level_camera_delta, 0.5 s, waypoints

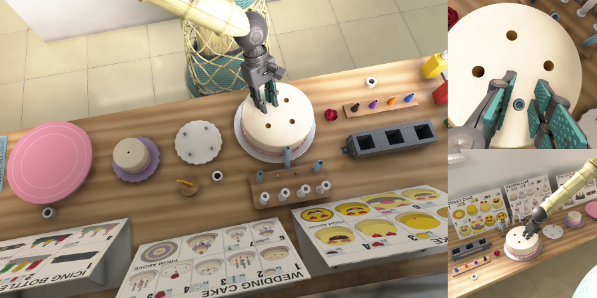R 83 790 426, 22 90 -37, -84 -2 -55, 28. Base. Camera 915, -5 94 33, 100 6 0

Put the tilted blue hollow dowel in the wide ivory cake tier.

R515468458501511500503 B500500500
